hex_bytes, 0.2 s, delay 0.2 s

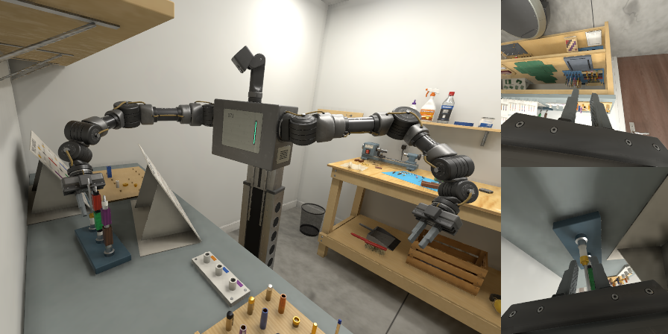R -489 390 670, 45 79 -42, 69 0 73, 25. L 557 367 611, -61 74 -28, 35 -7 -93, 22. Base. Camera 1341, 3 28 96, 100 -9 0

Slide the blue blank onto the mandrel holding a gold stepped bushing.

8F887B6A18E97E88F3B53800800800800800800CBE800800800
